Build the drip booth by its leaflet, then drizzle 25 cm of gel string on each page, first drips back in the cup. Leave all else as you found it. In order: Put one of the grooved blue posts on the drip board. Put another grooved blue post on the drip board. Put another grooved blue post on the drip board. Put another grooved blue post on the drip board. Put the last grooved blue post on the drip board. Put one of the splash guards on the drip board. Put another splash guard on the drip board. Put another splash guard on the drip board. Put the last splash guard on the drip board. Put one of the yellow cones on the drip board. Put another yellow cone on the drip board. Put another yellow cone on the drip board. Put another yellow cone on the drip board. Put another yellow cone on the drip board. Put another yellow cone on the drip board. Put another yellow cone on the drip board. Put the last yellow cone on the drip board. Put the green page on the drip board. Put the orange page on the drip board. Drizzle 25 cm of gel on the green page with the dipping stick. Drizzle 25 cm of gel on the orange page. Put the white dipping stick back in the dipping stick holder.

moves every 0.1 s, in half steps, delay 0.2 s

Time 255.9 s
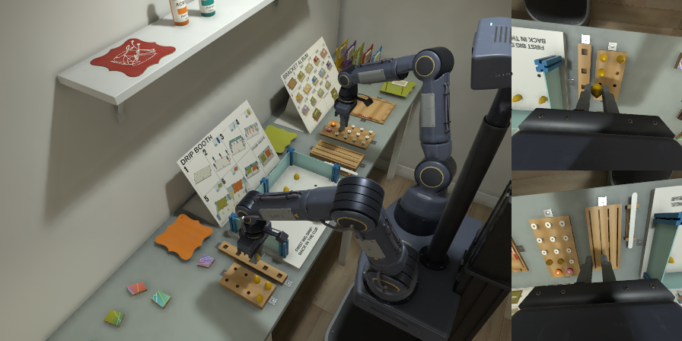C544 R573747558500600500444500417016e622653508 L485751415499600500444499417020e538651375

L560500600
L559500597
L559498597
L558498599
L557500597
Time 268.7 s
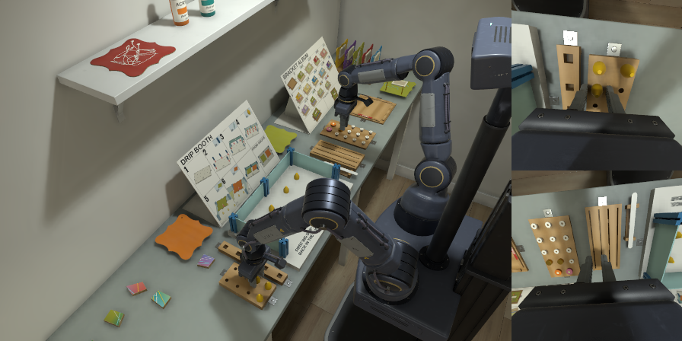C544 R573747558500600500444500417016e622652508 L481776407500600500444500417034e524658380

hold
hold
hold
hold
L502474498
L502448500
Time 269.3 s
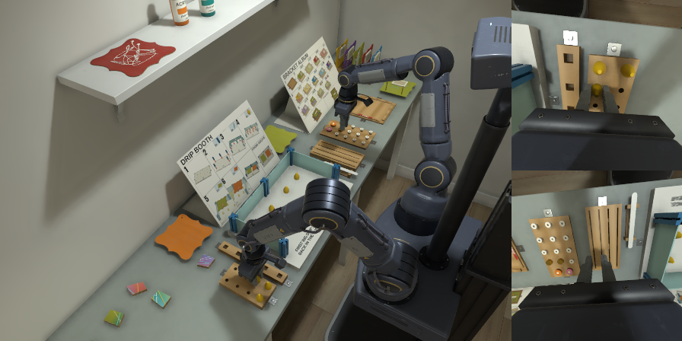C544 R573747558500600500444500417016e622652508 L481776407500600500444500417020e524658380

L503418505
L508404511
L521406535
L536420560
L547452582
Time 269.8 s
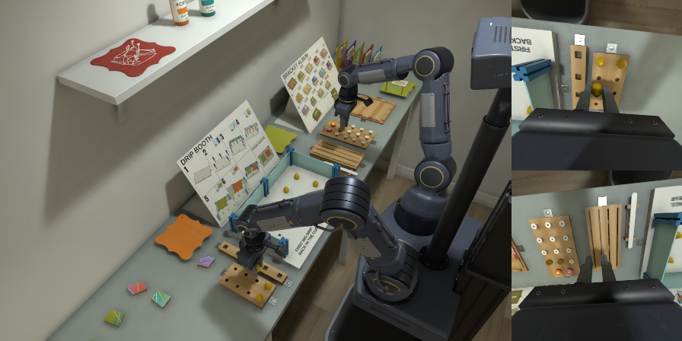C544 R573747557500600500444500417016e622652508 L483757410500600500444500417020e536652375

L551480592
L558496601
L558498599
L558500599
L556500599e485508548
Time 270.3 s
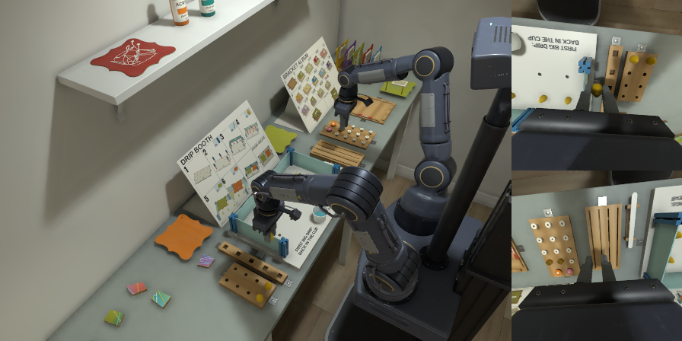C544 R573747558500600500444500417016e622652508 L496750434500600500444500417020e538650382

L556500601
L556500599
L557500597
L557500597
L557498597
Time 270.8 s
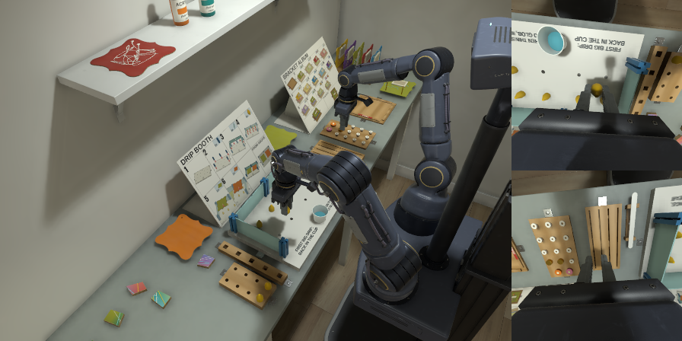C544 R573747558500600500444500417016e622653508 L512751462500600500444500417020e535652397

L555500597
L554508591
L549520582
L534532557
L519542533
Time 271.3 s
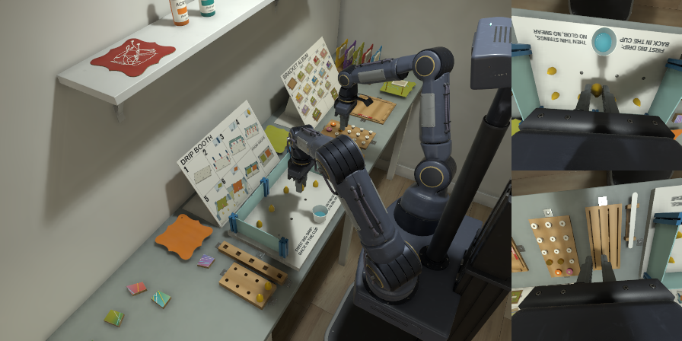C544 R573747558500600500444500417016e622653508 L525753484500600499444500417020e537657416

L510548516
L505550507
L502548500
L500542498500500500500
L501530496
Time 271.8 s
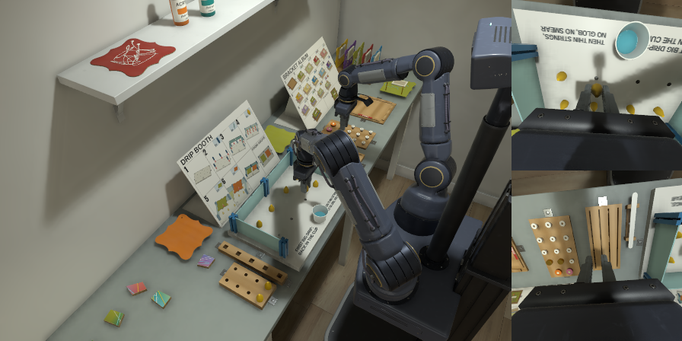C544 R573747558500600500444499417016e622653508 L528765490500600500444500417020e536662425

L500518498
L500510498
L500506498
hold
L501500496
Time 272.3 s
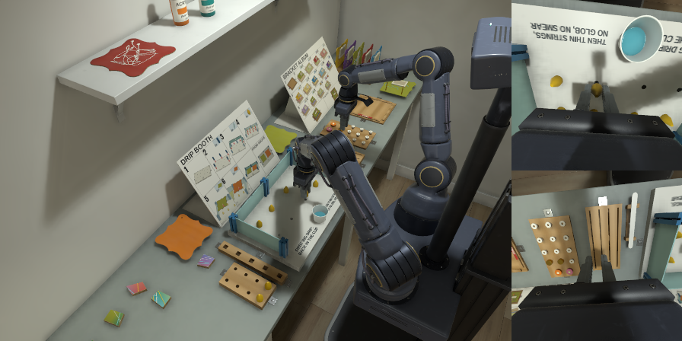C544 R573747558500600500444499417016e622653508 L528770490500600500444500417020e535664428

hold
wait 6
L500504498
L500510498502500498500
L500512498
L500510498
